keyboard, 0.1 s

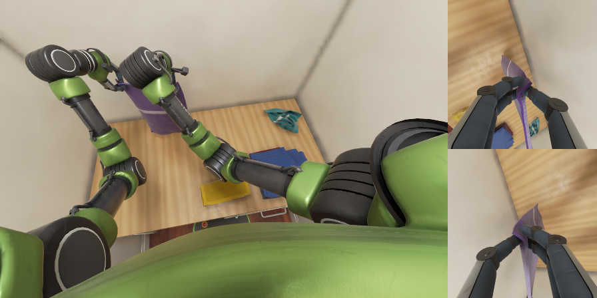R -193 460 495, 2 94 34, -5 34 -94, 0, tips 0 -5 146, 12 4 146, -12 5 147. L -401 459 505, 2 94 34, 25 -33 91, 0, tips 0 4 146, 12 -6 147, -12 -6 147. Base. Head -12 64. Camera 1722, 0 90 44, 100 0 0

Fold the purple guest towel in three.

-
